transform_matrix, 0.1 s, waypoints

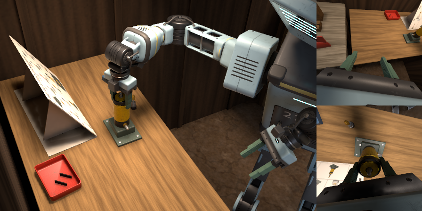R 249 -634 155, 0 0 -100, 16 99 0, 59. L 343 -126 227, 45 -55 -70, -78 -63 -1, 68. Base. Camera 1080 -54 1078, -65 -34 -68, -49 87 4
right matrix: -0.987 0.162 0.001 0.249 0.162 0.987 0.001 -0.634 -0.001 0.001 -1.000 0.155; gripper: 0.059
left matrix: 0.433 -0.780 0.452 0.343 -0.550 -0.626 -0.553 -0.126 0.715 -0.009 -0.700 0.227; gripper: 0.068
base: 0.000 0.000 0.000

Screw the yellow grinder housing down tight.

right matrix: -0.641 0.767 0.001 0.249 0.767 0.641 0.000 -0.634 -0.001 0.001 -1.000 0.155; gripper: 0.049
left matrix: 0.433 -0.780 0.451 0.343 -0.550 -0.626 -0.553 -0.127 0.714 -0.008 -0.700 0.226
